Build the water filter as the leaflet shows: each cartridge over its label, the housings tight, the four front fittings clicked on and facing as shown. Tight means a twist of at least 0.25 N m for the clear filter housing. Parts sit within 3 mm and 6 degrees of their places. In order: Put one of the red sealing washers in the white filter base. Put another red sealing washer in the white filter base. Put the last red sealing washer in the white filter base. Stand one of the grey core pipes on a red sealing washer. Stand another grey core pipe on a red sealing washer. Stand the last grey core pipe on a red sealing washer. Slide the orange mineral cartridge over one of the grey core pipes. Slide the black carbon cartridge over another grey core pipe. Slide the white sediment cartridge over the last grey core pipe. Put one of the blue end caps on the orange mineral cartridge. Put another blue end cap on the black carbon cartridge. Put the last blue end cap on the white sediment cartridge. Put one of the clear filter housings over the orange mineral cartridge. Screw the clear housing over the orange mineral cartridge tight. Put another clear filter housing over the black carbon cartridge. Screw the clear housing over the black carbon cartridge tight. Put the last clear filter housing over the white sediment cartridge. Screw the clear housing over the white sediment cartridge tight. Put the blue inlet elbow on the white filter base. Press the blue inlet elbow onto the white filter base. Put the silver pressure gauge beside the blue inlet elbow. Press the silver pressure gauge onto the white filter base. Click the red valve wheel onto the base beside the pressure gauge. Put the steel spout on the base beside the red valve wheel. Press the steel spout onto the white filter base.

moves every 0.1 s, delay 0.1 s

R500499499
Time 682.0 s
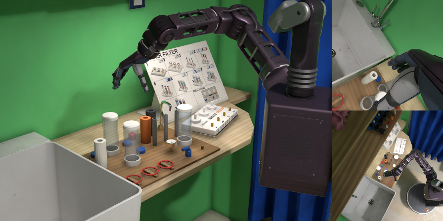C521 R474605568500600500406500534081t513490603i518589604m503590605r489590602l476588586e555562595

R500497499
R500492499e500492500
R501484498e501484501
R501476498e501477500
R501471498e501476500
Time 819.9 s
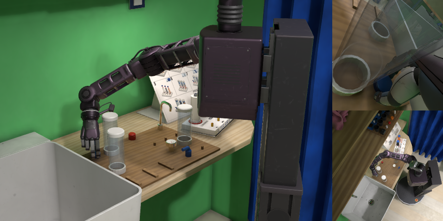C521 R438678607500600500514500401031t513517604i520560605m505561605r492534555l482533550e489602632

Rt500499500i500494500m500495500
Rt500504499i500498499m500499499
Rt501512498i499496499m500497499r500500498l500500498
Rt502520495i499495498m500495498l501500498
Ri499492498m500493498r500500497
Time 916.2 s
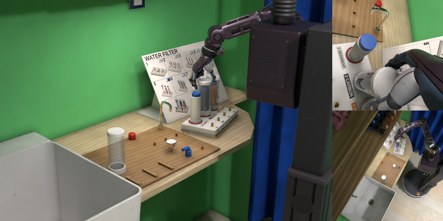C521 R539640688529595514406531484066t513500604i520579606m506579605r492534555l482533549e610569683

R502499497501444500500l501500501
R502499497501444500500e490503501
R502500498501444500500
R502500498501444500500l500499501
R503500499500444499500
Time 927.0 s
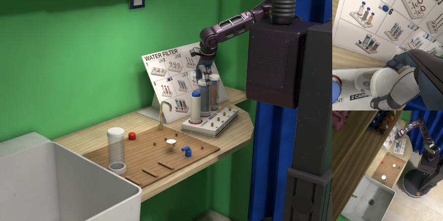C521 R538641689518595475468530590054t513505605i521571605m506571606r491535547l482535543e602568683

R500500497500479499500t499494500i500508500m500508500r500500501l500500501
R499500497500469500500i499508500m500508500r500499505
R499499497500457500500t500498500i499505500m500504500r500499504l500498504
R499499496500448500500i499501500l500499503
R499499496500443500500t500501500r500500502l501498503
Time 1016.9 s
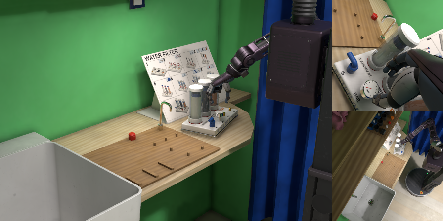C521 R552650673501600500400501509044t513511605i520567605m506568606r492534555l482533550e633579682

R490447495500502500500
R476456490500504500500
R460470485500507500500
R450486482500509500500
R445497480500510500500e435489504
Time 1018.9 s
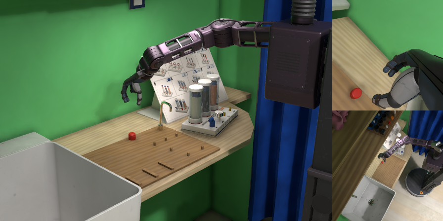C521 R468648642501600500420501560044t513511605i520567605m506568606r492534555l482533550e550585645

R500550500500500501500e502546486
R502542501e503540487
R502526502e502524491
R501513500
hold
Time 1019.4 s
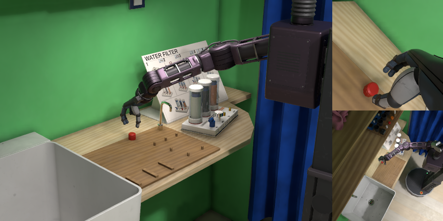C521 R467666642500600500420500560044t513511605i520567605m506568606r492534555l482533550e550601640

hold
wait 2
R501507500
R501515501e500514491
R501519500
R501517500
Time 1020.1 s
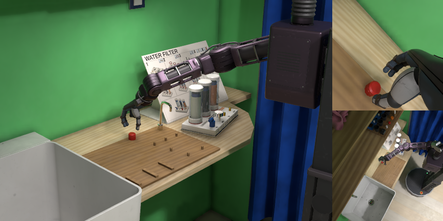C521 R467668643500600500420500560044t513511605i520567605m506568606r492534555l482533550e550603638

R500515499501501500500
R500514499
R500508499
R501503499
hold
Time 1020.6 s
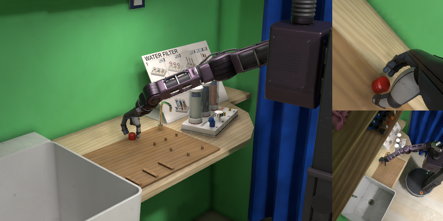C521 R467676643500600500421500561044t513511605i520567605m506568606r492534555l482533550e550608632

hold
hold
Rt499505500i500495500m500494500
hold
Rt500505500i500495500m500494500
Rt500505500i500495500m500494500
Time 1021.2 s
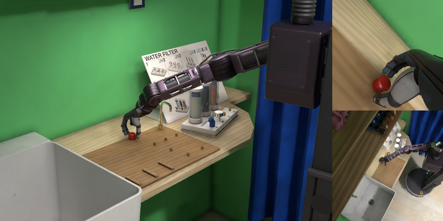C521 R467676643500600500421500561037t512514605i520564605m506564606r492534555l482533550e550608632

Rt500504500i500495500m500494500
Rt500504500i500495500m500494500
Rt500505500i500495500m500494500
Rt500505500i500495500m500494500
Rt500501500i500495500m500499499
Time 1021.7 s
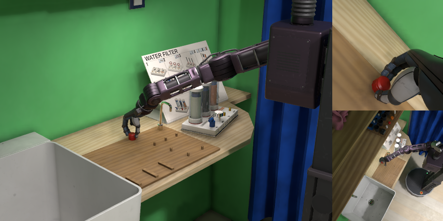C521 R467676643500600500421500561025t513519605i520557605m506556606r492534555l482533550e550608632

Rt500504499i500499500m500497499
Rt500509498i499498499m499496498r500500499l501500499
Rt501514497i499496499m499493498r500500497l501500498
R501492499t501515496i499494498m499493497
R500479499m500492497l501500498
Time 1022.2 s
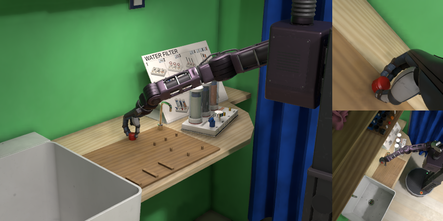C521 R467676643500600500421500561022t513520605i520555606m505555606r492534554l482533549e550608632

R500463500i499493498r500500498l501500498
R501450500r500500498
R504443500500499500500r500500498l500500498
R509441501e507467531
R517444502500498500500r500500498l500500498e513467534
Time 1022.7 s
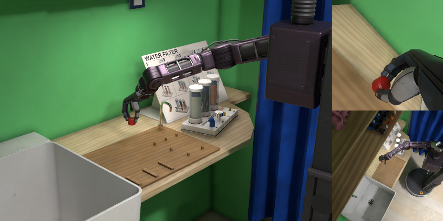C521 R468658643500600501420499561021t513521604i520555605m505554606r492534551l483533546e552599644

R526447505500498499500e521470537
R536453507500497499500e526468539
R544460508499496500500r499501498l500501499e532461540
R550470509499496500500
R554479511499496499500
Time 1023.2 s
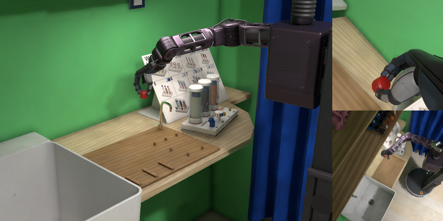C521 R484632646499600501417499556021t513521604i520555605m505554606r492534549l482533544e566579666

R557486513500496498500
R558489515500495499500
R558493517499495499500
R556496520499495499500t500513497r500501499l500501499
R555499523500495499500
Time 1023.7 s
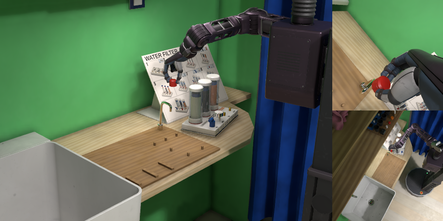C521 R509626653499600501414499551021t513521604i520555605m505554606r491535548l482534544e587576678

R552502526500495499500
R551506529500495499500
R549509532499495499500
R547511534500495500500
R546512535500495500500
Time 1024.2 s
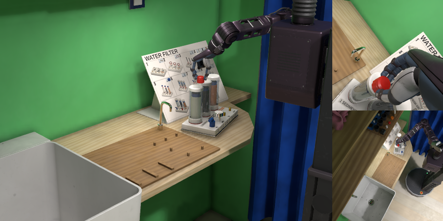C521 R535627667500600500410500543021t512521605i520555605m505554606r491535547l482535543e618578684

R545515535500495499500
R543519534500496499500
R535528529500497500500
R524541520500498500500
R512551510e499504501
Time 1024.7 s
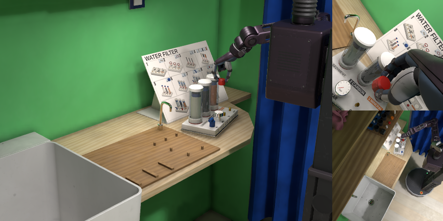C521 R557636684500600500407500536021t512521605i520555605m505554606r491535547l482535543e644580679

R504556503e486505505
R500551500501499500500e483507506
R500541498
R500527498500500500500
R500512498
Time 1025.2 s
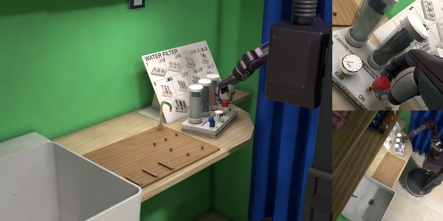C521 R560661687500600500406500534021t512521605i520555605m505554606r491535547l482535543e640583680

hold
hold
hold
R499502499
R499505499500500501500
R499508499
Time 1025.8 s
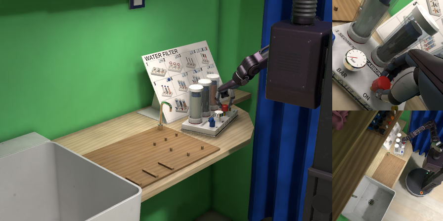C521 R560664687500600500406500535021t512521605i520555605m505554606r491535547l482535543e639585680

R500509499
R500510499
R500510498
hold
R500502499
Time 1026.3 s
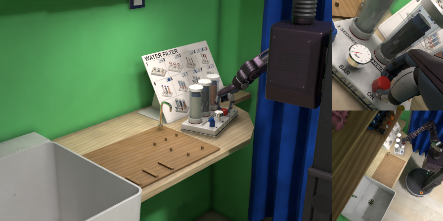C521 R560669687499600500406499535021t512521605i520555605m505554606r491535547l482535543e637587681

hold
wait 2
Rt502527490i498487495m499486494r500500501l500500501
R499501500t506543476i497478490m499478488
R499505500t509551464i496472486m498472483
R499509499t509551464i496472486r500501500
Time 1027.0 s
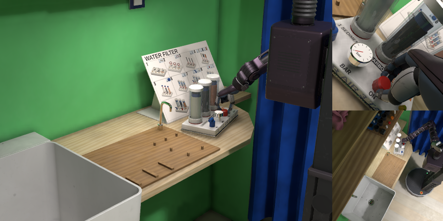C521 R560670687499600500406499535020t512522604i520554605m504554605r492535548l482535543e637588681

R499512499i494472485r500501499l500500499
R499515498
R499515499t510550463i495473486m499473483
hold
hold
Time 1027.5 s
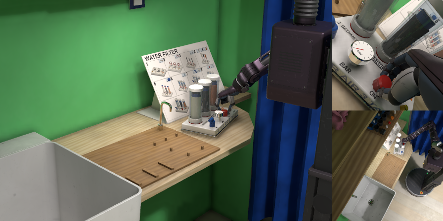C521 R560671687498600501406497535017t511522604i521552604m505552604r492536547l481535543e636589681

hold
R500505499
R500497499
R500496499
hold
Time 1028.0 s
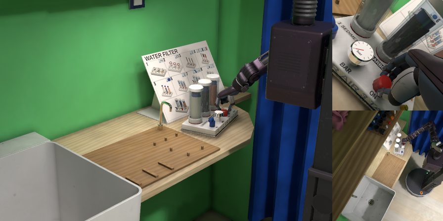C521 R560671687499600500406499535017t511522604i521552604m504552605r492536547l481535543e637588680

hold
R499497498t507544475i496480491m500479488
Rt502516496i498493498m500492497
Rt500499500i500501500m500501500
Rt500497500i501503500m500503500
Rt500496499i501505500m500505500
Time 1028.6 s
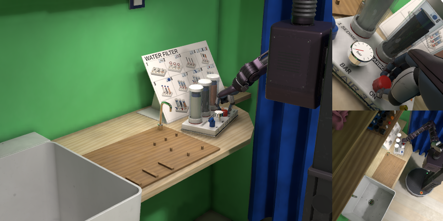C521 R560670687499600500406499535020t511521604i521553605m504552605r492536547l481535543e637588680

Rt501489499i500514500m501514499r500498502l500499503
Rt502490500i499512501m501514500r500499503
Rt501495501i499507501m501509500r500498506l501498505
Rt501500501i499501500m501502500l501500503
Rr500500503l500500503
